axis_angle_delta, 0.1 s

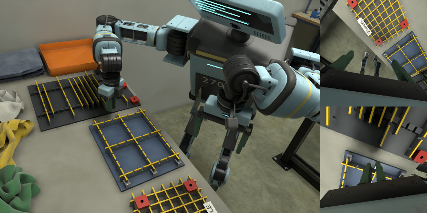R 378 -396 70, 2 0 -100, -100 2 -2, 13. L 540 59 257, 0 0 -100, 0 -100 0, 110. Base. Camera 1065 76 730, -74 -28 -61, -42 90 10

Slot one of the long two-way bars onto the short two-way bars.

right position: -2.9 -4.1 0.0; rotation: -0.02 0.06 -1.00 9.0
left position: 0.0 0.0 0.0
base: 0.0 0.0 0.0
